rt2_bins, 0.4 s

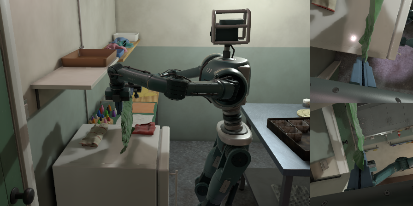R 539 20 289, 2 97 -22, -100 2 0, 2. L 551 244 275, 0 -18 -98, -100 2 0, 2. Base. Camera 291 1581 773, 6 -95 -32, -100 -7 0

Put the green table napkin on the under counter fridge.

0 139 128 121 137 127 134 254 135 131 126 143 127 130 250 128 128 128
